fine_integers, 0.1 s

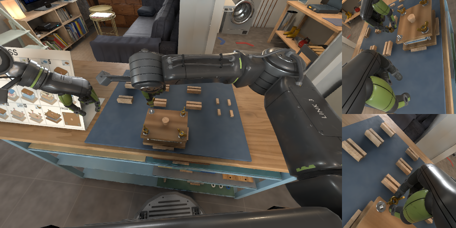R 448 43 130, 3 0 -100, 100 -1 3, 5, tips 15 31 125, 16 57 126, 7 44 67, -10 42 59, -22 41 54. L 399 244 146, -1 0 -100, -34 94 0, 15, tips 15 -26 124, 15 -68 126, 6 -43 74, -10 -40 66, -22 -39 59. Base. Head -4 51. Camera 98 -3 481, 63 -4 -78, -7 -100 0
44823,4272,13010,22209,21957,281,487,1466,3101,12484,1584,5739,12551,653,4437,6682,-1024,4186,5941,-2195,4089,5396,39919,24387,14628,5344,-30846,-47,1488,1537,-2569,12449,1544,-6812,12552,616,-4303,7388,-1004,-4032,6635,-2158,-3896,5930,0,0,0,-675,8907

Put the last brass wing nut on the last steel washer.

44620,4391,12504,22210,21952,276,0,1553,3860,12292,1678,4982,12358,650,4431,6685,-1053,4199,5859,-2156,4089,5400,39912,24363,14633,5341,-30851,-54,1501,1535,-2556,12379,1532,-6794,12551,606,-4320,7389,-1007,-4032,6634,-2133,-3898,5944,-2,-4,-3,-672,8907
